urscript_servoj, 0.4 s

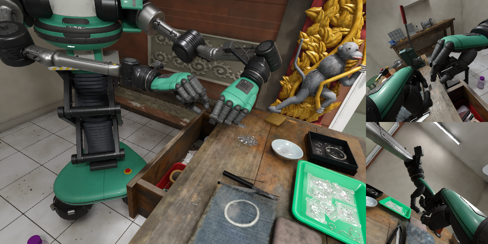R joints 78 -11 -88 60 -21 -25 96, 580 330 216, 49 57 -66, 49 45 75, 5, tips 15 32 124, 15 61 126, 6 44 74, -10 40 66, -22 39 59. L joints 65 38 -16 45 83 -91 -52, 613 357 185, -10 -33 -94, -69 70 -17, 1, tips 16 -34 107, 18 -57 108, 6 -44 67, -10 -42 61, -22 -40 55. Torso joints 235. Camera 1006 128 461, -79 29 -53, 29 95 8
servoj([1.3540, -0.1896, -1.5404, 1.0430, -0.3583, -0.4314, 1.6798]) # right
rq_move(241) # right
set_thumb([0.015, 0.032, 0.124]) # right
set_index([0.015, 0.061, 0.126]) # right
set_middle([0.006, 0.044, 0.074]) # right
set_ring([-0.010, 0.040, 0.066]) # right
set_little([-0.022, 0.039, 0.059]) # right
servoj([1.1355, 0.6627, -0.2734, 0.7940, 1.4463, -1.5811, -0.8989]) # left
rq_move(253) # left
set_thumb([0.016, -0.034, 0.107]) # left
set_index([0.018, -0.057, 0.108]) # left
set_middle([0.006, -0.044, 0.067]) # left
set_ring([-0.010, -0.042, 0.061]) # left
set_little([-0.022, -0.040, 0.055]) # left
set_torso([0.235])

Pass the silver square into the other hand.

servoj([1.3186, -0.2913, -1.4898, 0.8471, -0.4658, -0.3338, 1.7241]) # right
rq_move(240) # right
set_index([0.015, 0.062, 0.126]) # right
set_middle([0.006, 0.043, 0.074]) # right
set_little([-0.021, 0.038, 0.059]) # right
servoj([1.1336, 0.6634, -0.2728, 0.7975, 1.4467, -1.5807, -0.8972]) # left
rq_move(255) # left
set_thumb([0.017, -0.037, 0.105]) # left
set_index([0.018, -0.054, 0.107]) # left
set_middle([0.006, -0.044, 0.068]) # left
set_little([-0.021, -0.040, 0.054]) # left
